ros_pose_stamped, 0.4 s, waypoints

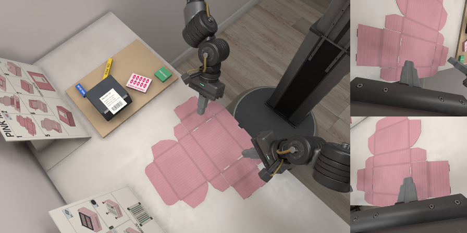R 476 -143 73, 49 27 -83, 8 -96 -27, 0. L 480 63 87, 22 -48 -85, -18 -88 45, 0. Base. Camera 742 107 864, -22 -34 -91, -74 67 -7
right_pose: {position: {x: 0.4762, y: -0.1433, z: 0.0731}, orientation: {x: -0.956, y: -0.001, z: -0.258, w: 0.142}}
right_gripper: {position: 0.0000}
left_pose: {position: {x: 0.4800, y: 0.0626, z: 0.0865}, orientation: {x: 0.960, y: -0.061, z: 0.131, w: 0.241}}
left_gripper: {position: 0.0000}
base: {forward: 0.0000, left: 0.0000, turn_left: 0.000}

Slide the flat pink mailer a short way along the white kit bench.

right_pose: {position: {x: 0.5005, y: -0.1569, z: 0.0260}, orientation: {x: -0.954, y: 0.015, z: -0.267, w: 0.136}}
left_pose: {position: {x: 0.5305, y: 0.0809, z: 0.0375}, orientation: {x: 0.949, y: -0.092, z: 0.108, w: 0.281}}
base: {forward: 0.0001, left: 0.0000, turn_left: 0.000}
